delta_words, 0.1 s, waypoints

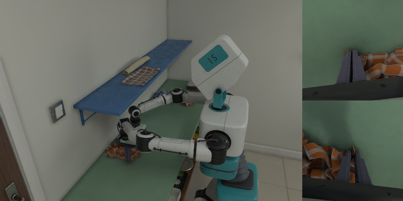R -134 984 1318, -1 100 0, 93 1 -36, 10. L -177 984 1178, 0 100 -1, -93 1 36, 3. Base. Camera 999, -2 44 90, 100 4 0

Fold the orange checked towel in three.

R right 4 up 22 away 1 tipaway 0 close 5 L right 2 up 22 near 3 tipaway 1 tipleft 1 close 3 B500500500
